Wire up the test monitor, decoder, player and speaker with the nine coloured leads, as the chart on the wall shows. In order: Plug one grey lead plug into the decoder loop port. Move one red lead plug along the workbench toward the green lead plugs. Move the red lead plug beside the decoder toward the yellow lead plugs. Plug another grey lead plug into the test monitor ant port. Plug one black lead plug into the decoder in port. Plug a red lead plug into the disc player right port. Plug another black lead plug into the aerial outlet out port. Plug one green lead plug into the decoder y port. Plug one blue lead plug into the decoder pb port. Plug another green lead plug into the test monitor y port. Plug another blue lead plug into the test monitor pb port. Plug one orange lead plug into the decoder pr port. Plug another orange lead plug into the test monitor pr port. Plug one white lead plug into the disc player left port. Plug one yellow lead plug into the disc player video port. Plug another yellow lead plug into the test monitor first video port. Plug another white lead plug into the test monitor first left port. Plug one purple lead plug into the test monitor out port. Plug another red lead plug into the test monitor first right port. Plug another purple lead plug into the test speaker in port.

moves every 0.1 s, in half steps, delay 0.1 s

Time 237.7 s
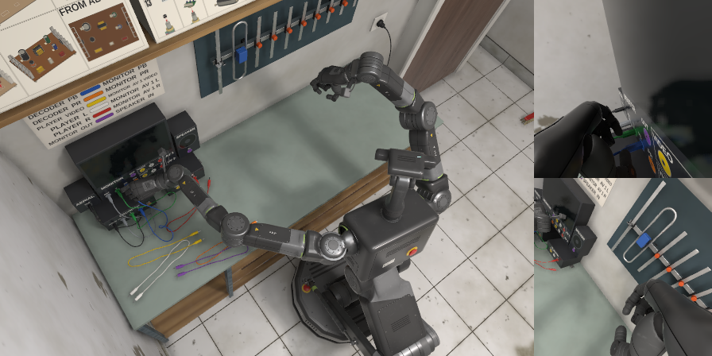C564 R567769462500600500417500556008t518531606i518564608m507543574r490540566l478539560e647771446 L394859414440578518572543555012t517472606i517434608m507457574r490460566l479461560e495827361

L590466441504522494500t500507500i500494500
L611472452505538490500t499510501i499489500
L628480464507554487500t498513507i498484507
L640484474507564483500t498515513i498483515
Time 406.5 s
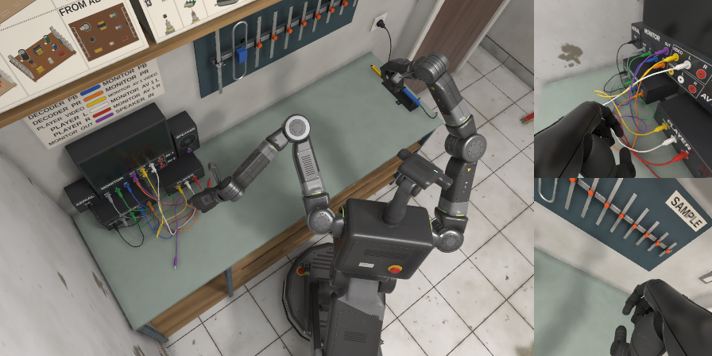C564 R623768475500600500461500592008t518531606i518564608m507543574r490540566l478539560e681771418 L460862412484586548586488550008t518469606i518437608m506457574r490460566l478461560e547794445

L521580573495518512500
L519574561497514510500
L516572551499512508500
L513572543498510506500
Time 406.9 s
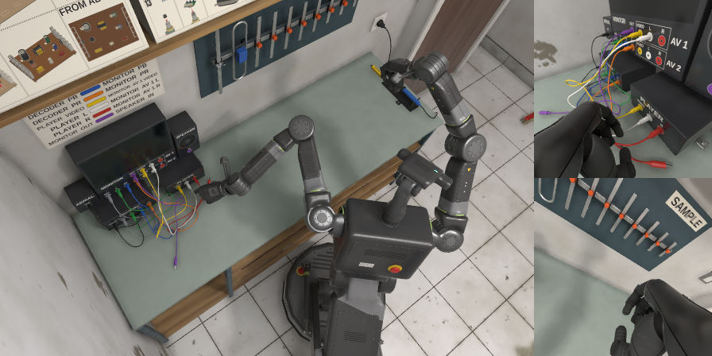C564 R623768475500600500461500592008t518531606i518564608m507543574r490540566l478539560e681771418 L464880428483587547592497539008t518469606i518437608m506457574r490460566l478461560e556814455

L508562527498508504500e511560511
L505546514
L502526504
hold
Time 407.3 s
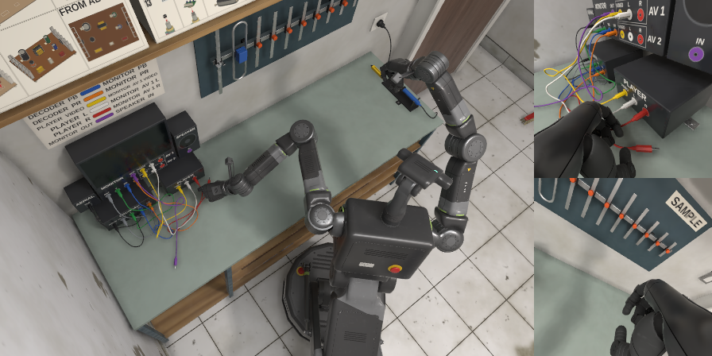C564 R623768475500600500461500592008t518531606i518564608m507543574r490540566l478539560e681771418 L466891433483587547594500535008t518469606i518437608m506457574r490460566l478461560e558822456

hold
hold
L495510514502502502500
L490522529
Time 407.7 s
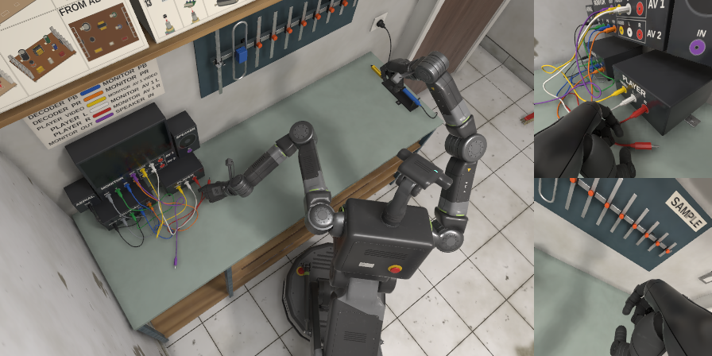C564 R623768475500600500461500592008t518531606i518564608m507543574r490540566l478539560e681771418 L465893434483587547594500534008t518469606i518437608m506457574r490460566l478461560e558824456

L488530533500504500500
L492528527
L495528514500502500500
L499524508
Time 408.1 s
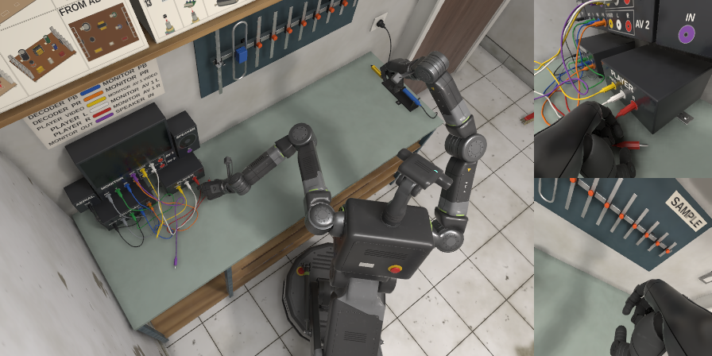C564 R623768475500600500461500592008t518531606i518564608m507543574r490540566l478539560e681771418 L463899439483587547594500533008t518469606i518437607m506457574r490460566l478461560e558828456

L500518504
hold
Li499499501
Lt500497500i500502501
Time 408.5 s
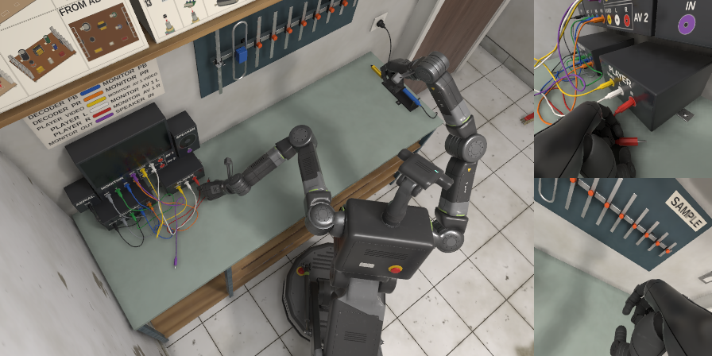C564 R623768475500600500461500592008t518531606i518564608m507543574r490540566l478539560e680771418 L463901439482586547594501533008t518469606i518437607m506457574r490460566l478461560e558831457

Lt500495500i500504500
Li501505500
Li501505500
Lt500502500i500501500
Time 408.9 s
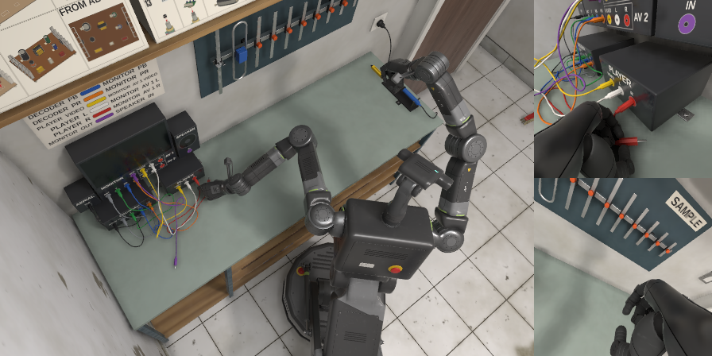C564 R623768475500600500461500592008t518531606i518564608m507543574r490540566l478539560e680771418 L463901439482586547594501533002t518465606i518439608m506457574r490460566l478461560e558831457

Lt500499498i500504498m500500499r500500499l501500499
Lt501494496i501507496m500500497r500500497l501500497
Lt501491496i502509496
Lm500500497r500500497l501500497
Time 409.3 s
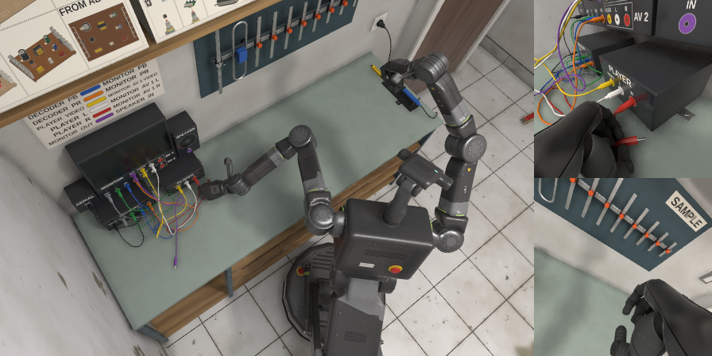C564 R623768475500600500461500592008t518531606i518564608m507543574r490540566l478539560e680771418 L463901439482587547594501533001t518465605i518442607m507457572r490460564l479461558e558831457

L500496502m500500497r500500497l501500497
L500490500i501508496m500500497r500500497
L498480498t500492496m500500497r500500497l500500498
L496468494i501508496m500500497r500500497l500500498
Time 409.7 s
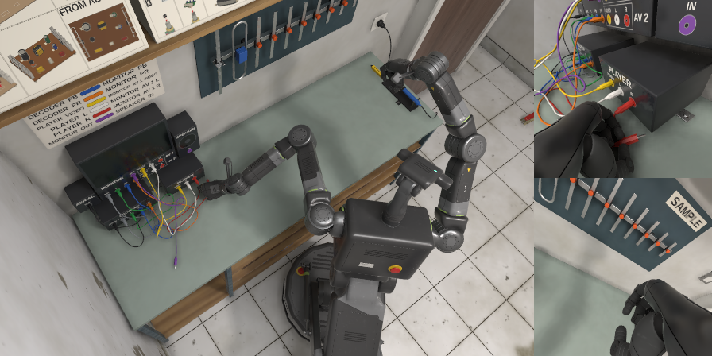C564 R623768475500600500461500592008t518531606i518564608m507543574r490540566l478539560e680771418 L463900439483587547594501533000t518464606i518442607m507457568r490460561l479461555e558831457

L493458490
L491452489m500500497r500499498l500499498
L493454490e490462495
L495464490
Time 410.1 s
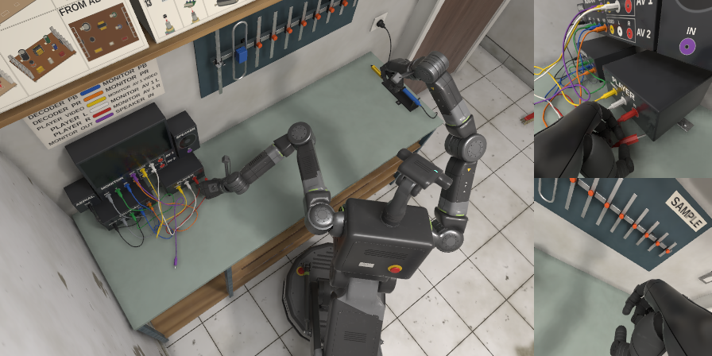C564 R623768475500600500461500592008t518531606i518564608m507543574r490540566l478539560e681771418 L462894438483586547594500533000t518464606i518443607m507457565r491460558l479460552e556826456

Li502509496m500499499r499499499l500499499
L500490496
hold
Lt500491495m500499499r500498499l500499499
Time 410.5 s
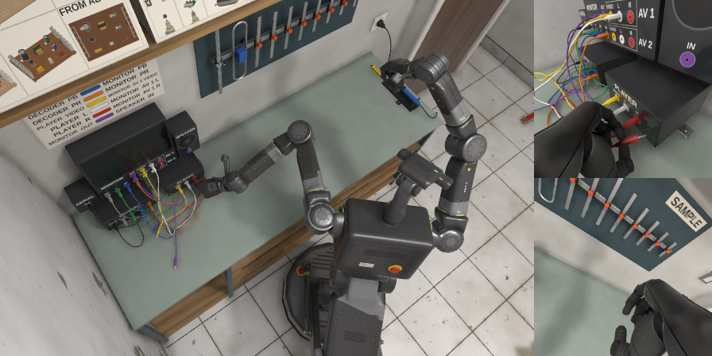C564 R623768475500600500461500592008t518531606i518564608m507543574r490540566l478539560e681771418 L461891437484586547595500533000t518464606i519443608m507456563r490459557l478459551e555822456

hold
L500486494
L497468490
L498440478
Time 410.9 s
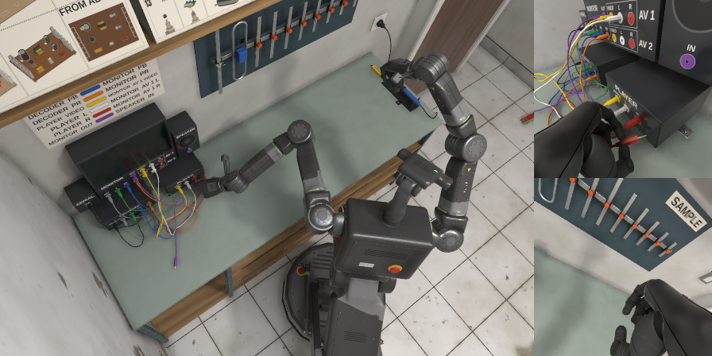C564 R623768475500600500461500592008t518531606i518564608m507543574r490540566l478539560e681771418 L461888437484587547595500533000t518464606i519443608m507455563r490457556l478458551e555820455

L501416466
L510402451500498502500e499428482
L520398438
L527400430498496504500
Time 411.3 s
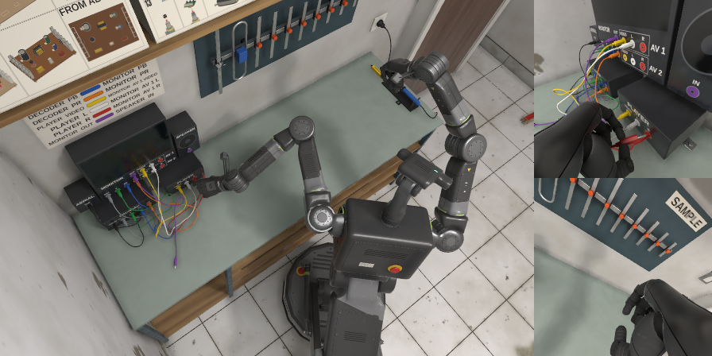C564 R623768475500600500461500592008t518531606i518564608m507543574r490540566l478539560e681771418 L461874430483586547594501533000t518464606i519443608m507455563r490457556l478458551e555811453

L529404426498494504500
L507408435497490508500
L473410454495486512500
L433426485493482517500e489490493
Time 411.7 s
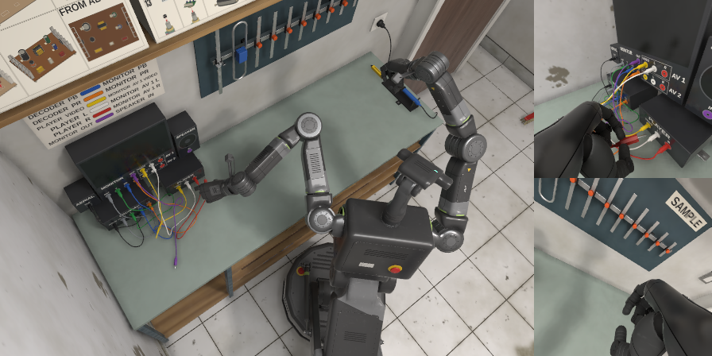C564 R623768475500600500461500592008t518531606i518564608m507543574r490540566l478539560e681771418 L464855417477586545592505538000t518464606i519443608m507455563r490457556l478458551e557799450

L405448513491480517500e478510500
L394472534491480517500e470528506
L395488546491480517500e469536508
L407500547493484515500e464534505
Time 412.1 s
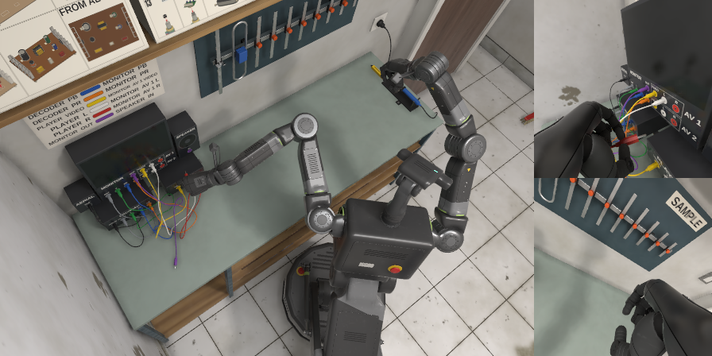C564 R622768475500600500461500592008t518531606i518564608m507543574r490540566l478539560e681771418 L443847420461585535585518550000t518464606i519443608m507455563r490457556l478458551e552800449

L425508544495488512500e468528502
L441518538497490508500e470530502
L453524538e474528502
L462528535498496504500e476528502
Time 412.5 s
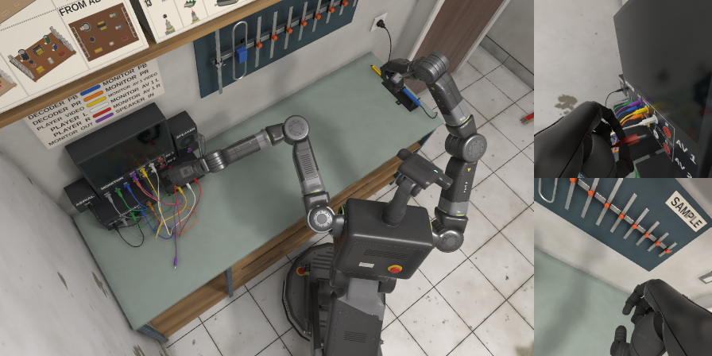C564 R623768475500600500461500592008t518531606i518564608m507543574r490540566l478539560e681771418 L431849428454584529580524555000t518464606i519443608m507455563r490457556l478458551e547804450

L472528530
L482522521
hold
hold
